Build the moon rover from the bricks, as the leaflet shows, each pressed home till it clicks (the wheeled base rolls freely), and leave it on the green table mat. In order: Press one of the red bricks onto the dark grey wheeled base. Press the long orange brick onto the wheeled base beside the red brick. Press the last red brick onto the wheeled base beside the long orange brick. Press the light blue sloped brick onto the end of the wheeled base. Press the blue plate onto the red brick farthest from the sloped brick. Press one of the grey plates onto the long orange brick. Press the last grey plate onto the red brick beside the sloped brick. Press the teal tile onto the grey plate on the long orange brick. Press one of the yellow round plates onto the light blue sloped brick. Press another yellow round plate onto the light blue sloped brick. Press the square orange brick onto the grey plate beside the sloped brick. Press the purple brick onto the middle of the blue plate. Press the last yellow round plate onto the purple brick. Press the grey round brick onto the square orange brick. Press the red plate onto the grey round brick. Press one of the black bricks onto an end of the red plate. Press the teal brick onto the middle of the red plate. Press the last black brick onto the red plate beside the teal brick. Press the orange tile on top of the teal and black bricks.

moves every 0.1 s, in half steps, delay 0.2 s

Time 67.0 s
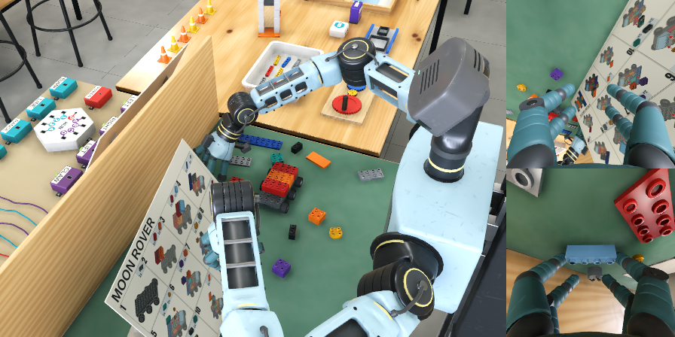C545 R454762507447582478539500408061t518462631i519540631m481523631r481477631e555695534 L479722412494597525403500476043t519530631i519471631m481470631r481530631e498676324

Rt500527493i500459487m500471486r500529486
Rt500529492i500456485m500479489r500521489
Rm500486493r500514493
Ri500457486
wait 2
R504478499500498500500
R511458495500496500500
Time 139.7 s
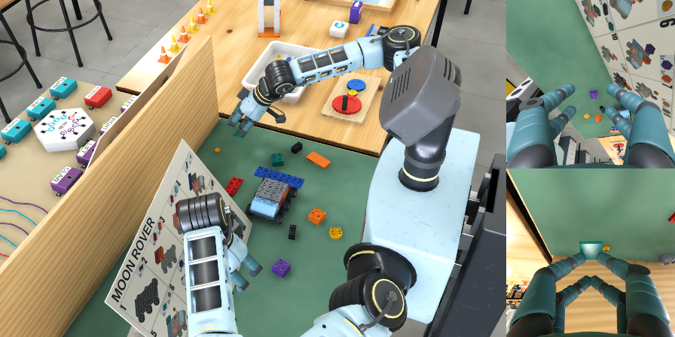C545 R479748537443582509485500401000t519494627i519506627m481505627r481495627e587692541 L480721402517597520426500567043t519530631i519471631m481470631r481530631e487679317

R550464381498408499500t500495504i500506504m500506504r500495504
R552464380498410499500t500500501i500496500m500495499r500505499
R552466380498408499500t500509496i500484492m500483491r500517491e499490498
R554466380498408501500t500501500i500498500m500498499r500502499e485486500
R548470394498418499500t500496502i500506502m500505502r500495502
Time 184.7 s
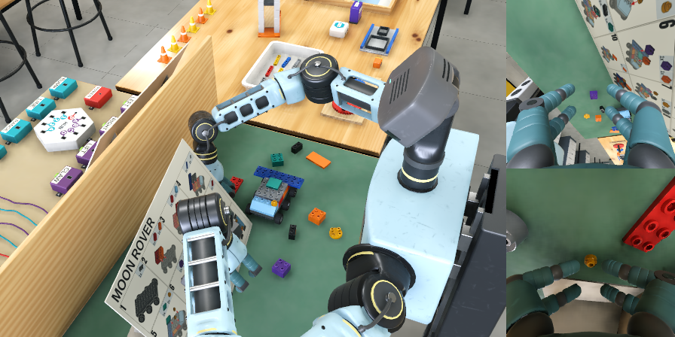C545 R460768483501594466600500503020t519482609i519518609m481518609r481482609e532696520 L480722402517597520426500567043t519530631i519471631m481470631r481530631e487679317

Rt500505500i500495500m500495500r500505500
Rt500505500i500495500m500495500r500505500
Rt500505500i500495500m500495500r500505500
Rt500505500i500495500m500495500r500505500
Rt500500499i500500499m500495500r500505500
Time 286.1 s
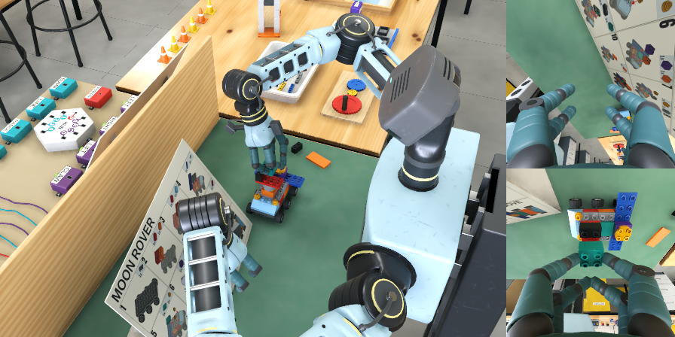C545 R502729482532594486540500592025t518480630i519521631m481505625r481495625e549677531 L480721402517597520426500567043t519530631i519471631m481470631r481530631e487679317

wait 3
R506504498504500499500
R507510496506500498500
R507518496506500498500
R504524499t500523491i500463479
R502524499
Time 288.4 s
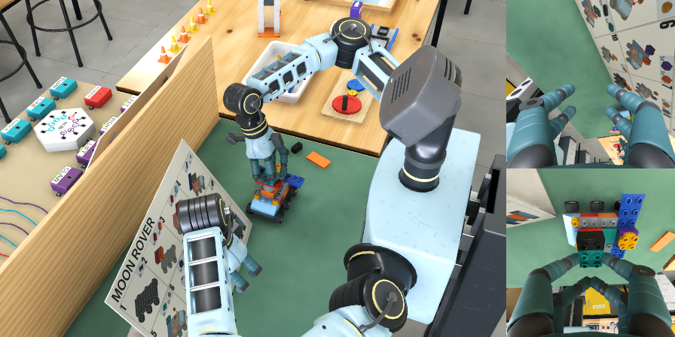C545 R503737481532594489540497591024t518480630i519521631m481505625r481495625e548679531 L480722402517597520426499567043t519530631i519471631m481470631r481530631e487679317

hold
R502500501
hold
hold
hold
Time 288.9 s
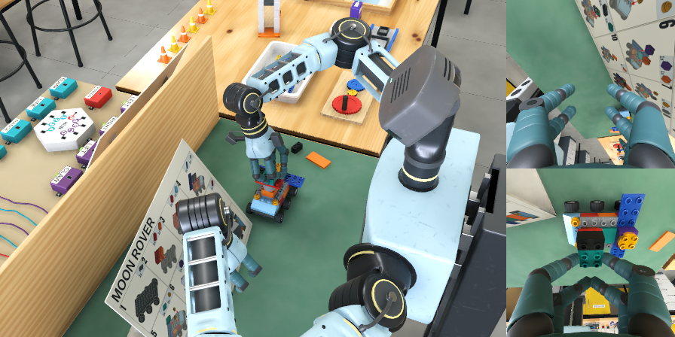C545 R503737481532594489540497591025t518480630i519521631m481505625r481495625e548679531 L480722402517597520426500567043t519530631i519471631m481470631r481530631e487679317

Rt500515495i500476489m500489494r500511494
R502500499t500503499i500496499m500498499r500502499
R502498499t500498500i500502500m500502500r500498500
R502494499t500496500i500503500m500504500r500496500
R502478501t500492500i500507500m500512502r500488502
R503458503t500483500i500516500m500523504r500477504
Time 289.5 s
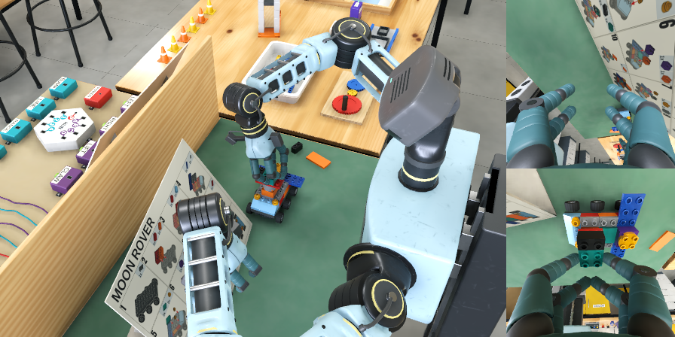C545 R503737481532594489540497591029t518478630i519523631m481507626r481493626e548679531 L480721402517597520426500567043t519530631i519471631m481470631r481530631e487679317

R509442516501504502500t500488500i500512500m500523504r500477504
R516440533501508502500i500507500m500518503r500482503
R527468563500514500500m500510502r500489502
R534502588498518501500m500506501r500494501e570512533
R540530607498520501500e582524536
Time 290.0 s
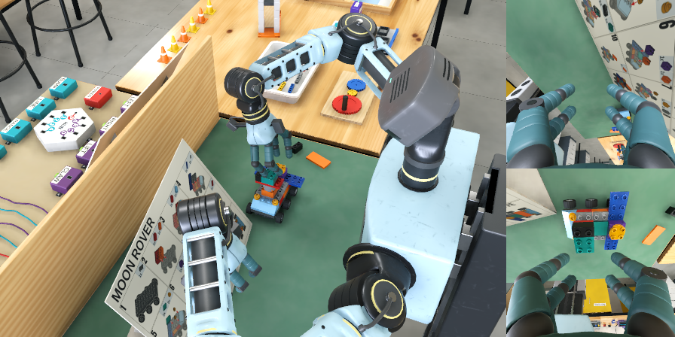C545 R504728484531594488543497590056t518463631i519536631m481532630r481469630e550677532 L480722402517597520426499567043t519530631i519471631m481470631r481530631e487679317

R544542612498522501500e587526533
R545546612500522500500r500499500e581532526
R545546612500522500500
R544544612500522500500
R544546612500522500500
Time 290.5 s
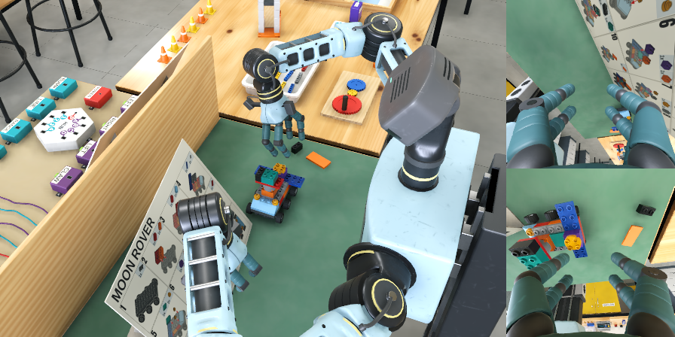C545 R513735509528594481558500582056t518463631i519536631m481536631r481465631e571683540 L480721402517597520426499567043t519530631i519471631m481470631r481530631e487679317

R543548610500522500500
R541552603500520500500
R531558578502514499500
R521566550502508499500
R511564522
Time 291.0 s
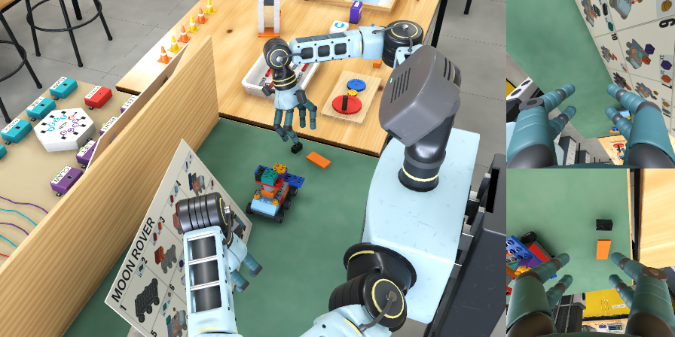C545 R520744529525594475569501573056t518463631i519536631m481536631r481464631e582688541 L480721402517597520426499567043t519530631i519471631m481470631r481530631e487679317

R504554507
R502532501
hold
R501504498
R501500498
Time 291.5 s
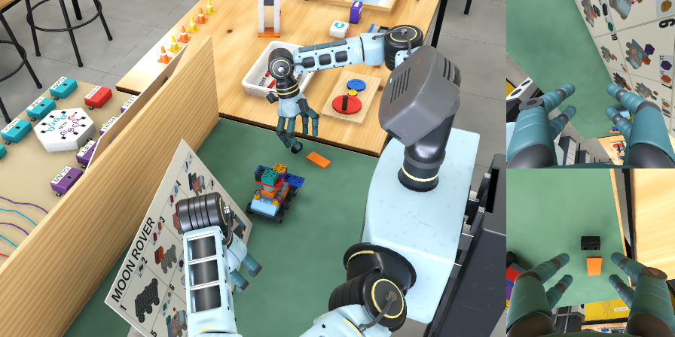C545 R522755534525594475570500571056t518463631i519536631m481536631r481464631e584691541 L480721402517597520426500567043t519530631i519471631m481470631r481530631e487679317

hold
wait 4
R503514497t500505501i500495500m500495500r500505500
R503530497501502502500
R503540497t500505500i500495500m500495500r500505500
R504536499i500496500m500496500r500504500
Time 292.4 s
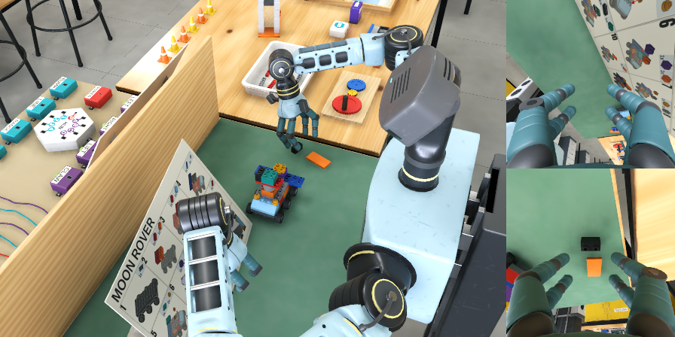C545 R522757533525594476570500571052t518466631i519534631m481534631r481466631e584692541 L480721402517597520426500567043t519530631i519471631m481470631r481530631e487679317

R504524499t500510498i500484497m500485497r500516497
Rt500504499i500493499m500494499r500507499
Rt500500501i500502500m500502500r500498500
R501500498i500507501
hold
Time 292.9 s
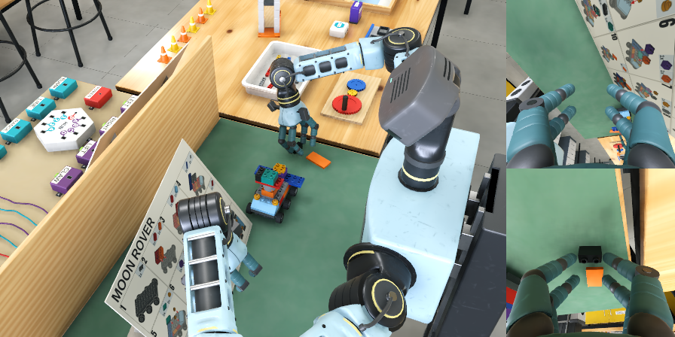C545 R522763533524594476571500571032t518474630i519523630m481523630r481478630e583693541 L480721402517597520426500567043t519530631i519471631m481470631r481530631e487679317

hold
hold
Rt500507499i500494500m500495500r500506500
Rt500513499i500488500m500489500r500511500
Rt500513499m500489500r500511500
Rt500505500i500490500m500489500r500510500
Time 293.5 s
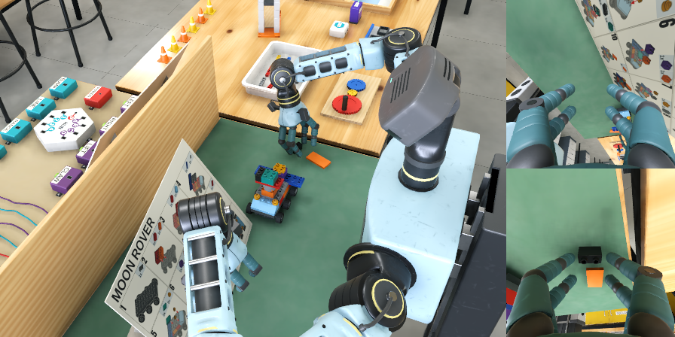C545 R522763533524594476571500571036t518474631i519527631m481527631r481473631e583693541 L480721402517597520426500567043t519530631i519471631m481470631r481530631e487679317

Rt500503499i500493498m500496499r500504499
Rt500511495i500480492m500487494r500514494
Rt501520491i500470485m500478488r500523487
Rt501521491i500469485m500478488r500523488
Rt500523491i500467484m500484492r500516491
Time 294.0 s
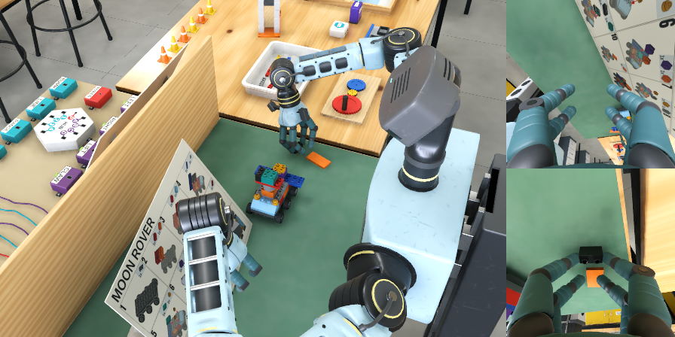C545 R522763533524594476571500571026t518479631i519522631m481512628r481489628e583693541 L480721402517597520426500567043t519530631i519471631m481470631r481530631e487679317

Rr500514493
hold
Rt500522491
hold
hold
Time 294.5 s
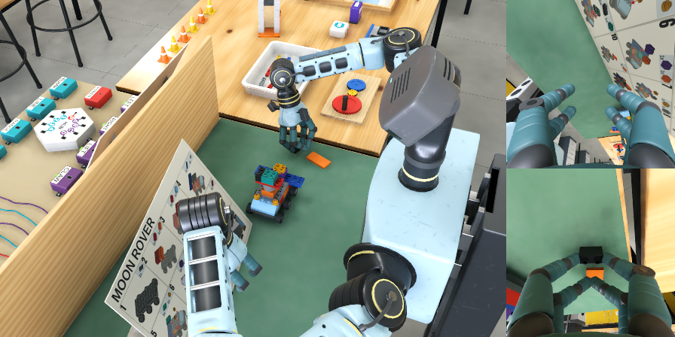C545 R522763533524594476571500571025t518480630i519521631m481506626r481495626e583693541 L480721402517597520426500567043t519530631i519471631m481470631r481530631e487679317

R501476496e498488499
R499454490500498500500
R492434465500494500500
R486428437500488500500
R478426411500482500500
R474428397499480498500
R472432390499478498500
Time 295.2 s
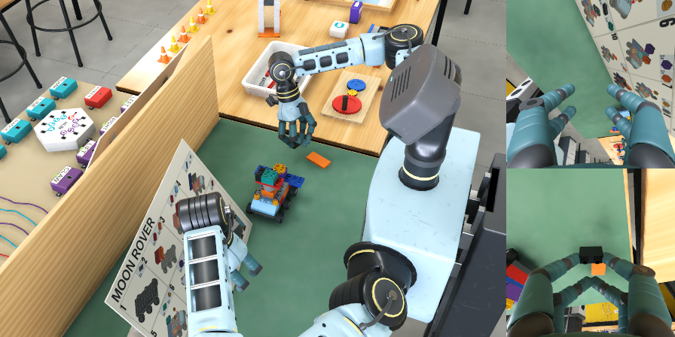C545 R520752527524594477568500573025t518480630i519521631m481506626r481495626e582689541 L480721402517597519426500567043t519530631i519471631m481470631r481530631e487679317

R472434385499478498500e437464491
R472434385499478498500
R472432385498478501500
R472432385498478501500
R472434385498480501500
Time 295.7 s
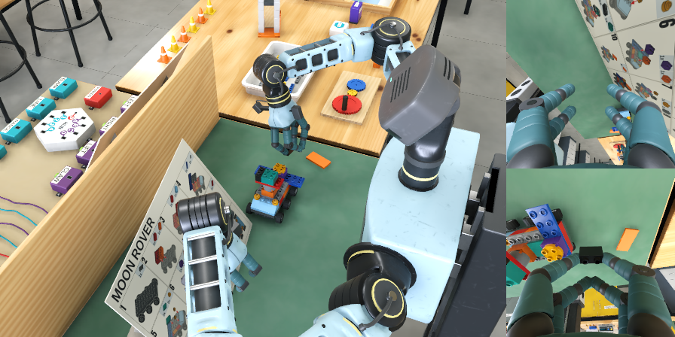C545 R514738505528594482555499583025t518480630i519521631m481506626r481495626e569683539 L480722402517597519426500567043t519530631i519471631m481470631r481530631e487679317

R473446389498480499500
R476460399498482499500
R483490428498486499500e443480471
R492516459
R498524486
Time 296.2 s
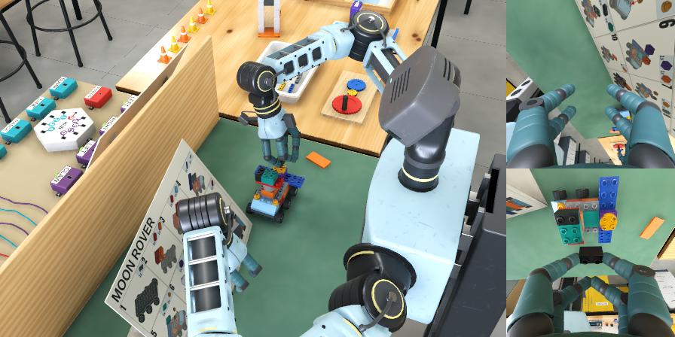C545 R508727482531594486542499591025t518480630i519521631m481506626r481495626e553676533 L480722402517597519426500567043t519530631i519471631m481470631r481530631e487679317

hold
hold
R502500499
hold
hold
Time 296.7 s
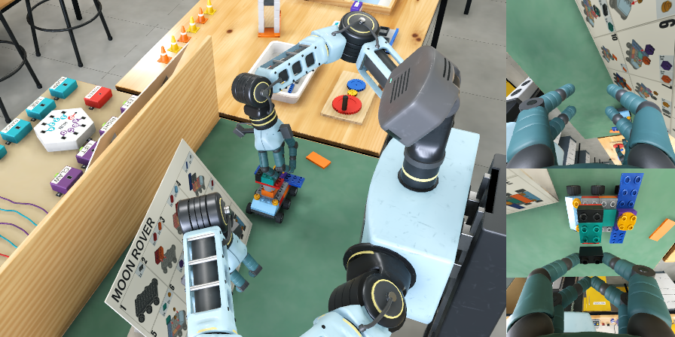C545 R508730479532594486540500591025t518480630i519521631m481506626r481495626e552676532 L480721402517597520426500567043t519530631i519471631m481470631r481530631e487679317

hold
hold
Ri501466483
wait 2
R506504498
R508510498502500499500
R508518498
R504524501
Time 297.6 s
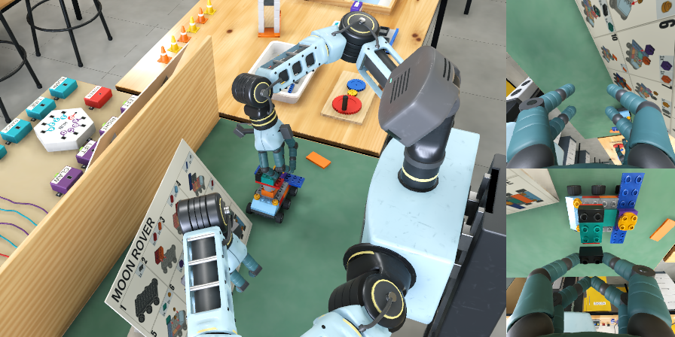C545 R508731479532594486541500591025t518480630i519521631m481506626r481495626e552676532 L480722402517597520426500567043t519530631i519471631m481470631r481530631e487679317

R502524501
R501522502
R500516500
R500512500
hold
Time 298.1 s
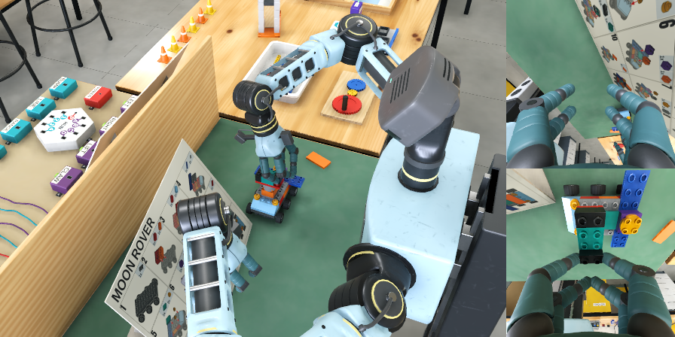C545 R508735479532594487541499591025t518480630i519521631m481506626r481495626e551678532 L480722402517597520426500567043t519530631i519471631m481470631r481530631e487679317

R502506501
R502506501
R502510499
R502510499
R502512499
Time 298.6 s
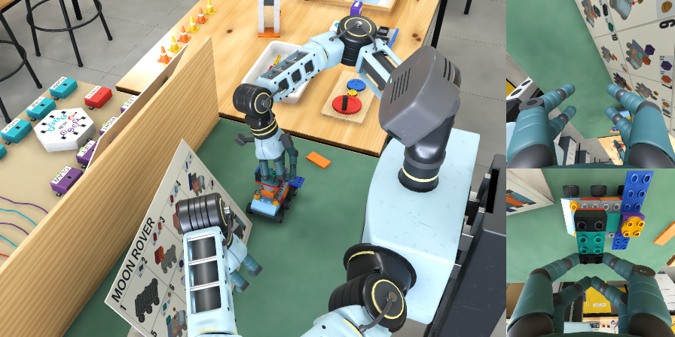C545 R508737479532594487541499591025t518480630i519521631m481506626r481495626e551679532 L480721402517597520426499567043t519530631i519471631m481470631r481530631e487679317

R502510499
hold
R502504501500500500500
R502500501
Rt500521492i501466483
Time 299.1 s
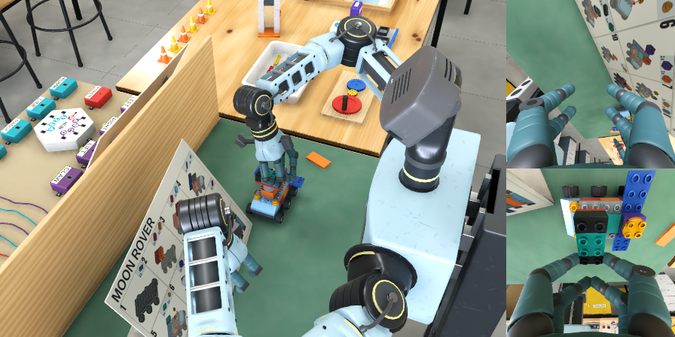C545 R508738479532594487541499591025t518480630i519521631m481506626r481495626e551679532 L480721402517597520426499567043t519530631i519471631m481470631r481530631e487679317

Ri501466483
Ri501466483
Ri501466483
Ri501466483
Ri501466483
Rt500511496i501482493m500493496r500507496
Rt500501500i500501500m500499500r500499500
R502500499t500498500i500502500m500502500r500498500
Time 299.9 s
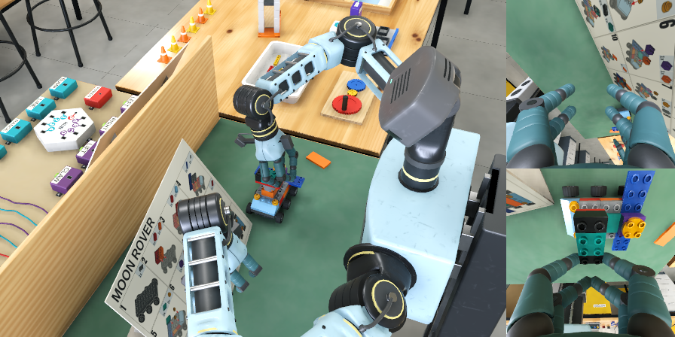C545 R508737479532594487541499591025t518480630i519521631m481506626r481495626e551679532 L480721402517597520426499567043t519530631i519471631m481470631r481530631e487679317

R502498499501500502500t500496500i500504500m500504500r500496500
R502486499t500489500i500509499m500515502r500485502
R504466499t500475500i500522500m500530505r500470505
R509448508500494500500t500475501i500524500m500535505r500464505
R520442525500482500500t500483500i500517500m500528503r500471503
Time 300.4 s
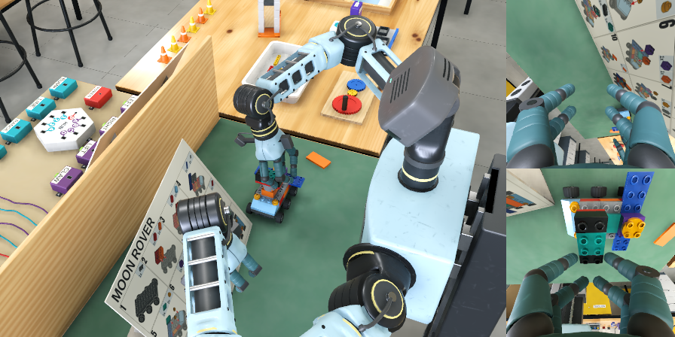C545 R508736479531594488541499591040t518472631i519529631m481515627r481486627e551679532 L480722402517597520426500567043t519530631i519471631m481470631r481530631e487679317

R534462551500464500500m500517500
R550498577499444498500r500492500
R562532596499430498500m500504500e563526529
R567552605499422498500r500498500e574532530
R568558609499420498500e583530528
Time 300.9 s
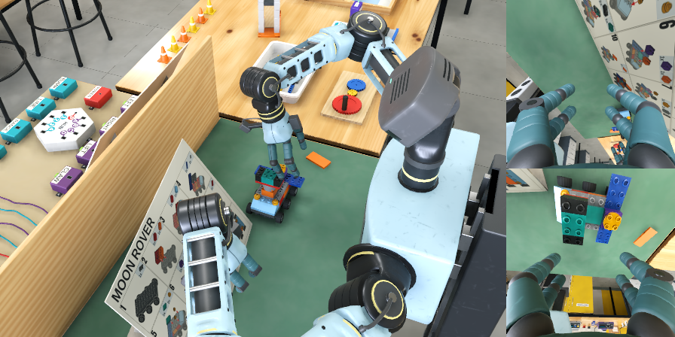C545 R515730490533594496514499599082t518451631i519549631m481547631r481452632e559679536 L480721402517597520426499567043t519530631i519471631m481470631r481530631e487679317

R567558607499418498500m500501500
R565558608501418498500
R565558608502418499500
R560560603502422499500
R557564596502428499500
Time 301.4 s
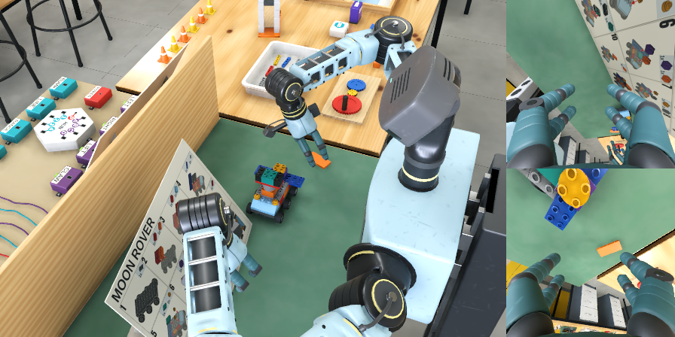C545 R527741511531594512463500593082t518451631i519549631m481549631r481451632e575685540 L480721402517597520426500567043t519530631i519471631m481470631r481530631e487679317

R544562572502444499500
R530558545502464499500
R514544521
hold
hold
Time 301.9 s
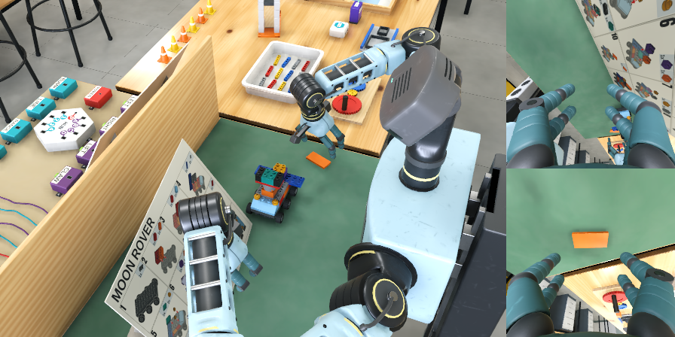C545 R536755528523594524428500569082t518451631i519549631m481549631r481451632e594693540 L480721402517597520426499567043t519530631i519471631m481470631r481530631e487679317

R502502499
hold
hold
hold
hold
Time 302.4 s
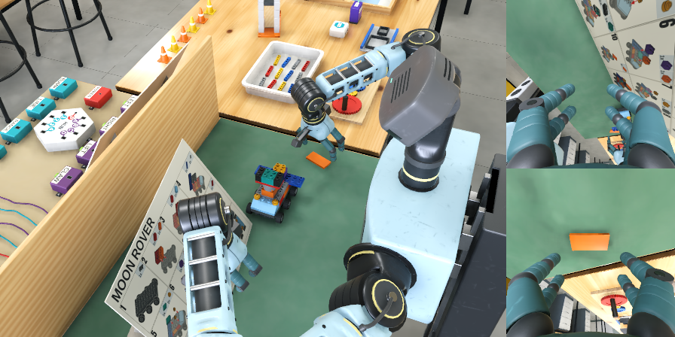C545 R536756528523594525428500569082t518451631i519549631m481549631r481451632e594693540 L480721402517597520426500567043t519530631i519471631m481470631r481530631e487679317

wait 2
R501514498t500505500i500495500m500496500r500504500
R503528497499502498500
R503538497t500505500i500495500m500496500
R501536498t500501500i500499500m500499500r500500499
R501522498t500507500i500490500m500490500r500509500
Rt500501500i500499500m500497500r500502500
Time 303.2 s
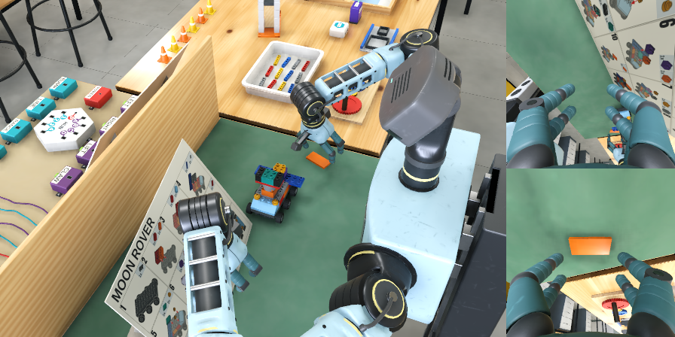C545 R536761528524594524428501570072t518456631i519544631m481546631r481455631e593694540 L480721402517597520426500567043t519530631i519471631m481470631r481530631e487679317

Rt500507500i500490500m500491500r500509500
R502500499t500498500i500503500m500502500r500498500
R502500499
hold
hold
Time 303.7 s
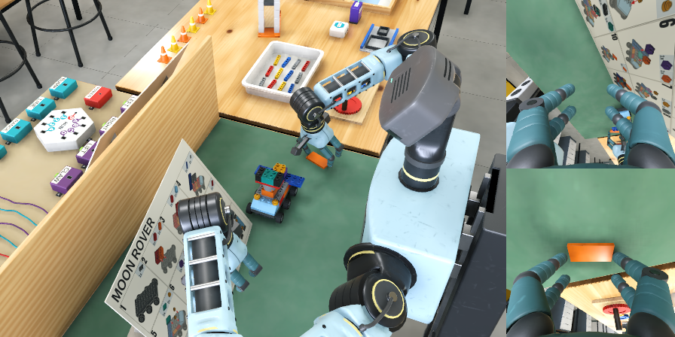C545 R536763527524594524428501570063t518460631i519539631m481540631r481460631e592694540 L480721402517597520426500567043t519530631i519471631m481470631r481530631e487679317

Rt500506500i500494500m500495500r500506500
Rt500512500i500488500m500489500r500511500
Rt500512500m500489500r500511500
Rt500512500i500488500m500488500r500512500
Rt500512500i500488500m500488500r500512500
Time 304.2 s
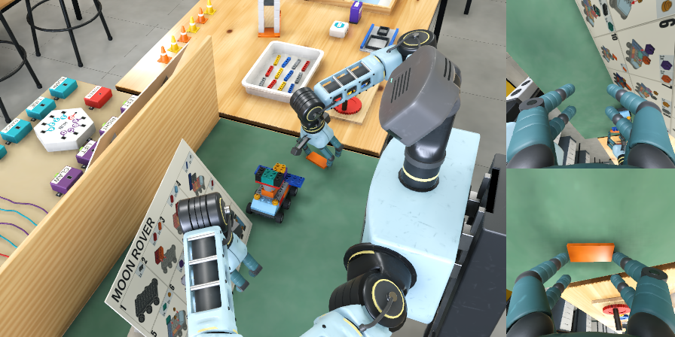C545 R536763528524594524428501570050t518467631i519534631m481534632r481465631e592694540 L480721402517597520426500567043t519530631i519471631m481470631r481530631e487679317

Ri500487500m500487500r500513500
Rt500501499i500493499
Rt500510497i500484496m500488496r500512496
Rt500520493i500470489m500478490r500522490
R502500499t501528489i500461481m500471483r500529483
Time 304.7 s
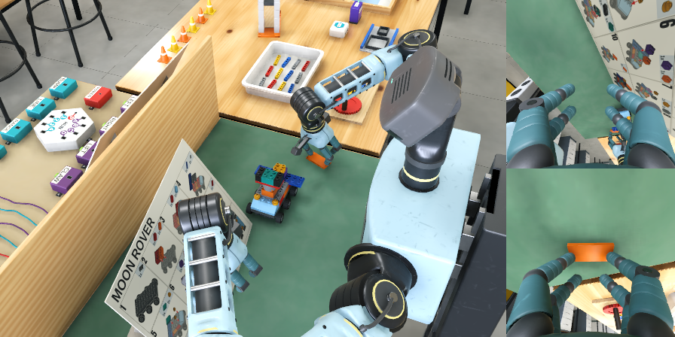C545 R536763527524594524428500570042t518471632i519529632m481520631r481480631e593694540 L480721402517597520426499567043t519530631i519471631m481470631r481530631e487679317

Ri500461482m500478487r500522487
Rt500527490m500487493r500513493
hold
hold
hold
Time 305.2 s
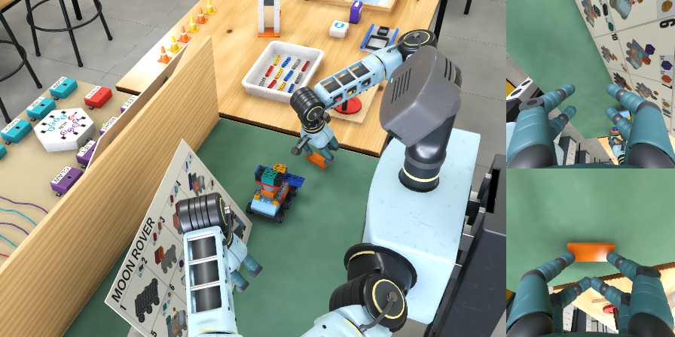C545 R536763527524594524428501570042t518471631i519530632m481505625r481494625e592694540 L480721402517597520426500567043t519530631i519471631m481470631r481530631e487679317

hold
R501476498500504500500
R498454494500510500500
R490438480500532500500
R479438464502558499500
R471442450502578499500e437472504
